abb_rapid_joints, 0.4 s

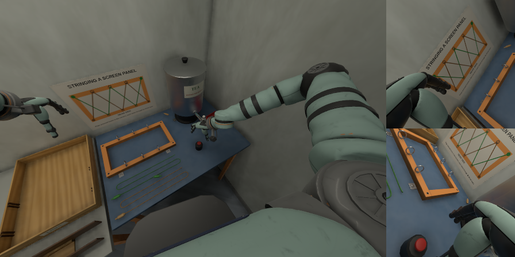R joints 83 62 -114 109 -159 26 -113, 456 -183 112, 0 0 -100, 80 60 0, 81, tips 12 -8 104, 20 87 105, 5 87 105. L joints 57 83 -40 121 95 -90 81, 469 292 357, 0 0 -100, -100 0 0, 81, tips 13 10 103, 18 -89 104, 3 -90 105. Torso joints 324. Head -17 49. Camera 94 -23 667, 59 -20 -79, -30 -95 2
T_ROB_R: MoveAbsJ [83.2,62.0,-114.2,109.1,-158.6,25.7,-113.0], vmax, fine, tool0;
T_ROB_R: g_MoveTo 80.6;
T_ROB_R: Set_thumb [12.4,-8.0,103.7];
T_ROB_R: Set_index [19.9,86.6,105.2];
T_ROB_R: Set_middle [5.0,86.6,104.9];
T_ROB_L: MoveAbsJ [57.4,83.1,-39.7,121.2,95.0,-89.9,80.5], vmax, fine, tool0;
T_ROB_L: g_MoveTo 80.6;
T_ROB_L: Set_thumb [12.7,10.3,103.3];
T_ROB_L: Set_index [17.8,-89.0,104.3];
T_ROB_L: Set_middle [3.5,-89.5,105.2];
Set_torso [323.6];
Set_head [-17.4,48.9];

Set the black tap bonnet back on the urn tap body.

T_ROB_R: MoveAbsJ [80.2,59.2,-115.2,103.8,-154.3,15.7,-121.6], vmax, fine, tool0;
T_ROB_R: g_MoveTo 80.2;
T_ROB_R: Set_thumb [12.5,-8.0,103.5];
T_ROB_R: Set_index [19.9,86.6,105.5];
T_ROB_R: Set_middle [5.0,86.8,104.9];
T_ROB_L: MoveAbsJ [57.2,83.0,-39.8,121.1,94.8,-89.8,80.5], vmax, fine, tool0;
